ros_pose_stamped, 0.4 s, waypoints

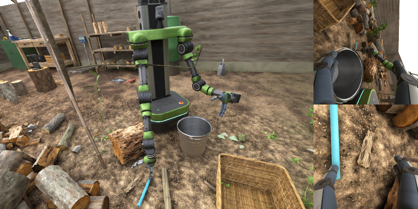R 594 -496 77, -7 -62 -78, -57 -62 54, 126, tips 0 -75 146, 12 74 147, -12 74 147. L 601 159 422, 26 -93 -27, -36 -35 86, 126, tips 0 75 145, 12 -74 147, -12 -74 147. Camera 1293 -619 1017, -81 33 -49, 42 90 -8
right_pose: {position: {x: 0.5939, y: -0.4962, z: 0.0768}, orientation: {x: 0.898, y: -0.293, z: 0.068, w: 0.322}}
right_gripper: {position: 0.1261}
right_thumb: {thumb_x: 0.0000, thumb_y: -0.0748, thumb_z: 0.1456}
right_index: {index_x: 0.0115, index_y: 0.0736, index_z: 0.1467}
right_middle: {middle_x: -0.0115, middle_y: 0.0736, middle_z: 0.1467}
left_pose: {position: {x: 0.6008, y: 0.1587, z: 0.4223}, orientation: {x: 0.794, y: -0.073, z: 0.216, w: 0.564}}
left_gripper: {position: 0.1261}
left_thumb: {thumb_x: 0.0000, thumb_y: 0.0752, thumb_z: 0.1454}
left_index: {index_x: 0.0115, index_y: -0.0741, index_z: 0.1465}
left_middle: {middle_x: -0.0115, middle_y: -0.0741, middle_z: 0.1465}

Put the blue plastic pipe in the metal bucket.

right_pose: {position: {x: 0.5903, y: -0.4941, z: 0.0707}, orientation: {x: 0.896, y: -0.294, z: 0.072, w: 0.326}}
left_pose: {position: {x: 0.6008, y: 0.1588, z: 0.4221}, orientation: {x: 0.794, y: -0.073, z: 0.216, w: 0.564}}
